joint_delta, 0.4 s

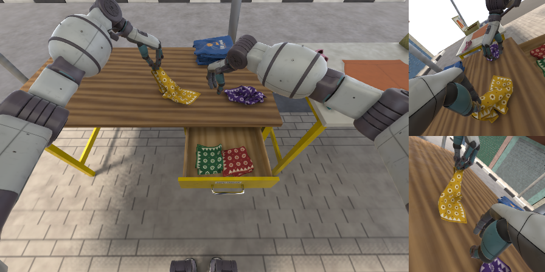R joints 92 35 -75 90 56 -58 26, 833 -56 889, -1 -1 -100, 86 51 -1, 32, tips 21 32 153, 30 84 155, 6 84 155. L joints 88 30 -42 59 82 -81 -52, 909 237 957, 0 0 -100, -38 92 0, 0, tips 18 -51 154, 26 -65 155, 4 -62 155. Torso joints 461. Base. Head 0 56. Camera 197 0 1407, 56 0 -83, 0 -100 0

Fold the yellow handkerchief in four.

R506467500441576530364500t500501500i500500500m500500500 L493483504418451583533500t507470487i502519492m502511494 B500500500 E500500
